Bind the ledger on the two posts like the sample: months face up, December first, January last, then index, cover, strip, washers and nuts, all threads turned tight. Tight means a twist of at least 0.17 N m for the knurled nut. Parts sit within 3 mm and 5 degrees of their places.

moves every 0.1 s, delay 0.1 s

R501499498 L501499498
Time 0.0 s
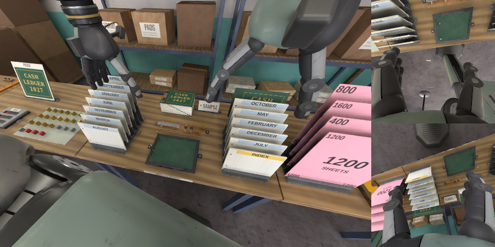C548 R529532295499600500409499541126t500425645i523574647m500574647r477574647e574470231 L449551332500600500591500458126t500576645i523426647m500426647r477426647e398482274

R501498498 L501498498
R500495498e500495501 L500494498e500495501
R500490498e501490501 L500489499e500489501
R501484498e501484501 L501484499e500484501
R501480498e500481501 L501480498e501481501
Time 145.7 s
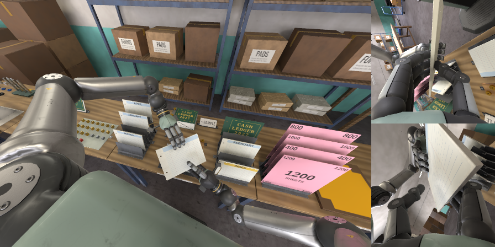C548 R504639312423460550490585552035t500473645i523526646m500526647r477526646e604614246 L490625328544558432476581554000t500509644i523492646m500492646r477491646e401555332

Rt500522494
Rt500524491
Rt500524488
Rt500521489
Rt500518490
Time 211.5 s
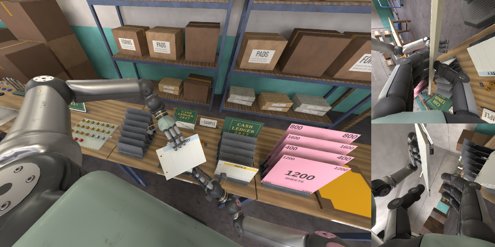C548 R512654306423459549489584553035t500473645i523525647m500526647r477526647e599621239 L491626328550558436477580555000t500508643i523491647m500491646r477490646e396555329

R490469516
R493475511
R497485504
R500492500
Lt500484493
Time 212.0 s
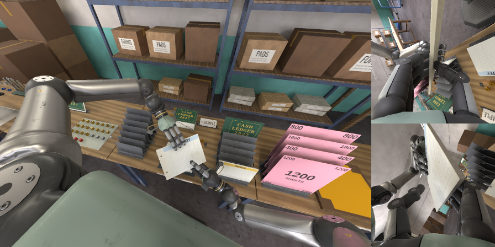C548 R507640313423459549489584554035t500473645i523525647m500526647r477526647e604614247 L491626328550558436477581554000t500508643i523491647m500491646r477490646e397555329

hold
hold
hold
Rt500509500i500499500m500499500r500499500
Rt500519497
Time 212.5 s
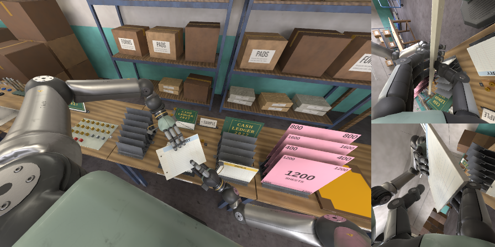C548 R507639314423459549489584554035t500473645i523525647m500526647r477526647e604613247 L491626328550558436477580554000t500509643i523491647m500491646r477491646e396555329

Rt500524491
Rt500524489r500499500
Rt500522489
Rt500518490
Rt500516491
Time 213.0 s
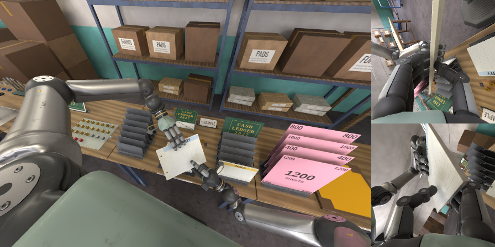C548 R507639314423459549489584554006t500502635i523524647m500525647r477525647e604613247 L491626328550558436477580555000t500509644i523492647m500491646r477491646e396555329

hold
Rt500514493
Rt500513494m500497499r500496499
Rt500513492i500496498m500495498r500493498
Rt500514487i500492497m500490497r500488497
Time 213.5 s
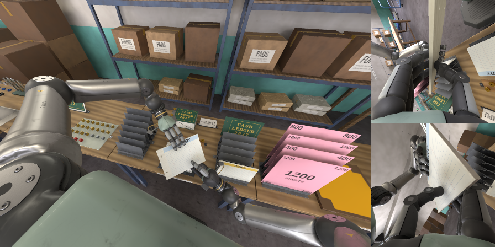C548 R507639314423459549489584554000t500512632i523529648m500529647r477529648e604613247 L491626328550558436476580555000t500509644i523491647m500491646r477491646e396555329

Rt500510491i500488497m500486497r500485497
Rt500505494i500485496m500485496
R501500498 L501499498t500492497i500509496m500508497r500508496
R501500497 L501500497t500500499i500501500m500500501r500500501
R502501496 L502502496t500501500i500499500m500499500r500499500
R502503495 L502503495
